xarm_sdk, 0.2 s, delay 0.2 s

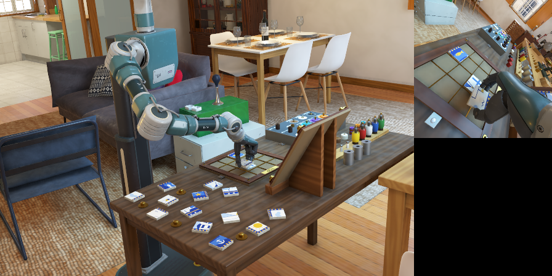R 423 91 841, -1 -1 -100, 8 100 -1, 50, tips 15 15 124, 24 80 126, 6 80 125, -10 42 56, -22 42 51. Base. Camera 1354 -1438 1605, -55 76 -34, 82 56 -7
arm.set_servo_cartesian([422.7, 90.6, 840.6, -179.6, -0.4, 175.5])
arm.set_gripper_position(445)
arm.move_thumb(14.9, 15.1, 124.1)
arm.move_index(23.6, 80.4, 125.6)
arm.move_middle(6.4, 80.2, 125.2)
arm.move_ring(-10.0, 42.1, 56.2)
arm.move_little(-21.9, 41.9, 51.3)
base.move(0.0, 0.0, 0.0)

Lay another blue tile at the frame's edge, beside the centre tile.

arm.set_servo_cartesian([462.3, 124.3, 816.7, -179.7, 0.1, 168.6])
arm.set_gripper_position(317)
arm.move_thumb(16.2, 29.6, 122.1)
arm.move_index(22.9, 73.3, 125.1)
arm.move_middle(6.3, 72.1, 123.8)
arm.move_ring(-10.0, 43.6, 55.6)
arm.move_little(-21.5, 41.9, 51.1)
base.move(0.0, -0.1, 0.0)
